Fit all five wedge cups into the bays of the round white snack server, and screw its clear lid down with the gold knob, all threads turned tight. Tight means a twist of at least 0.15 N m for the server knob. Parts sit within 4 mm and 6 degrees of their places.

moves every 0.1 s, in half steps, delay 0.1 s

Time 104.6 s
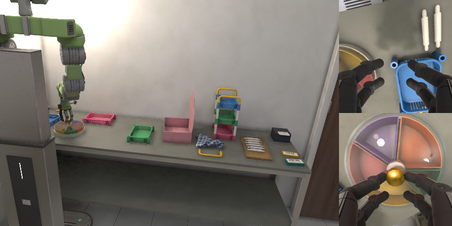C520 R318690702500600500560500420027t518479647i518522647m482522646r482480646e355616635 L273679700500600500406500533039t518528647i518472647m482472647r482528647e278620623

R495500513500614500500r500499500
R498500514500612500500
R502500516500612500500
R506500515500612500500
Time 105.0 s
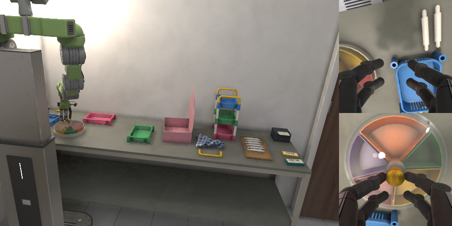C520 R317690706500600500480500402028t518479647i518522647m482522646r482479646e353615639 L273679700500600500406500533039t518528647i518472647m482472647r482528647e278620622

R510500513500612500500
R513500511500612502500
R515500508500612502500
R517500506500614500500
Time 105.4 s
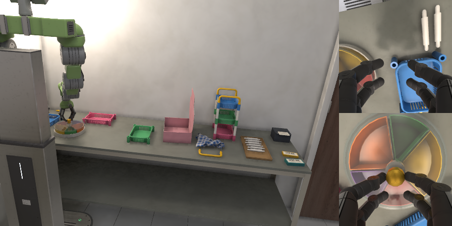C520 R319690709500600500413500450028t518478647i518522647m482522646r482479646e354615641 L273679700500600500406500533039t518528647i518472647m482472647r482528647e278620622

R518500502500612500500
R518500498500612500500
R517500494500614500500
R517500492500612500500
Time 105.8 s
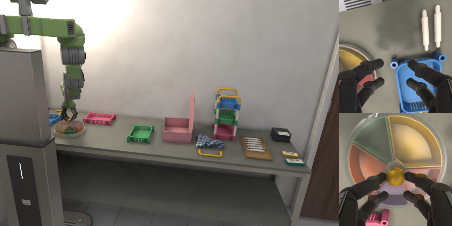C520 R323690709500600499405500532028t518478647i518522647m482522646r482479646e356617640 L273679700500600500406500533039t518528647i518472647m482472647r482528647e278620622

R515500488500612500500
R512500484500610500500
R510500485500598500500
R507500487500582500500
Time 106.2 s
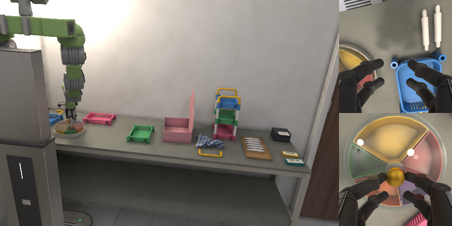C520 R326690707499600500457500590028t518478647i518522647m482522646r482479646e358620637 L274679700500600500406500533039t518528647i518472647m482472647r482528647e278620622

R505500489500558498500
R503500492500536498500
R502500496500518500500
hold
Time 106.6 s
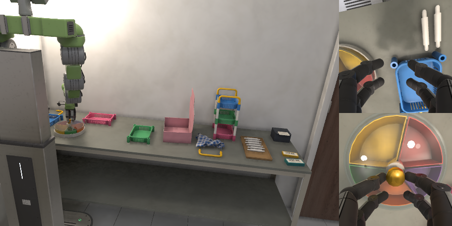C520 R326690705500600499487501599028t518479647i518522647m482522646r482479646e358621636 L273679700500600500406500533039t518528647i518472647m482472647r482528647e278620622

hold
R500500498500494500500t500502499i500498499
R498500500500486500500t500501500i500499500
R496500500502476500500t500499500i500501500
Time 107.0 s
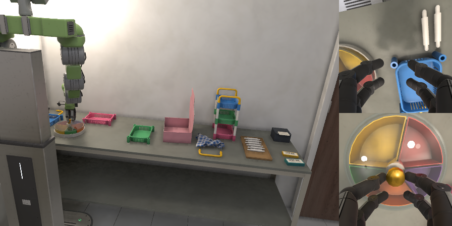C520 R326690706500600499482501598028t518479647i518523647m482522646r482479646e358621636 L274679700500600500406500533039t518528647i518472647m482472647r482528647e278620623

R492498501502464500500t500498500i500501500m500502500r500498500
R490498499500444500500t500498500i500502500m500503500r500497500
R488498499500426500500t500497500i500503500m500504500r500496500
R488498497502406500500t500496500
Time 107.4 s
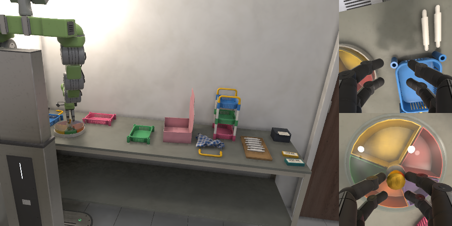C520 R324690706500600500445500584033t518476647i518525647m482524646r482477646e357620637 L273679700500600500406500533039t518528647i518472647m482472647r482528647e278620622

R489498493502392500500t500498499r500498500
R493498493500386500500i500500499
R497498494500386500500r500499500
R500498496500386500500
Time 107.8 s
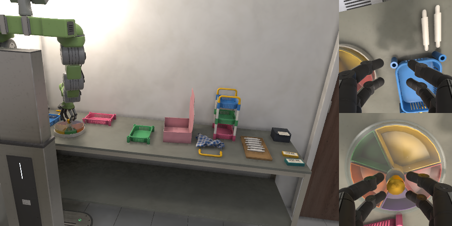C520 R322690705500600500401500515036t518474646i518526647m482526646r482475646e356619636 L273679700500600500406500533039t518528647i518472647m482472647r482528647e278620622

R502500496500386500500
R502498498500386500500
R502500498500386500500
R502498498500386500500e498486504 Le500502502
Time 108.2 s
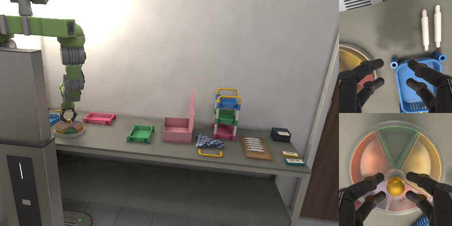C520 R322690705500600500424500435036t518474646i518526646m482526646r482474646e356618636 L273679700500600500406500533039t518528647i518472647m482472647r482528647e278620622

R502498498500386500500
R502498498502386500500
R502500496500386500500
R502498498500386500500
